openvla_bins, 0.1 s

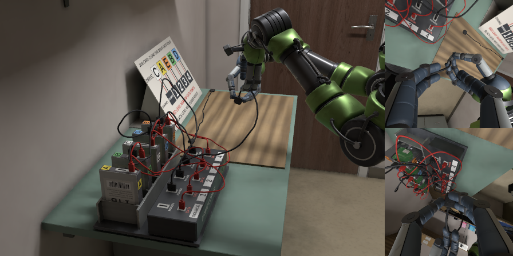R 139 -95 1261, -37 88 -29, 90 42 14, 12, tips 0 -17 146, 12 8 146, -12 17 147. L 152 -134 1198, -11 69 71, -15 -72 68, 32, tips 0 25 145, 12 -24 146, -12 -24 147. Base. Camera 690, -2 -90 -43

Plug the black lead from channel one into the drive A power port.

128 127 128 127 128 127 0 128 128 128 128 128 128 128 128 128 129 128 129 128 129 127 64 128 128 128 128 128 128 128 128 128 128 128 128
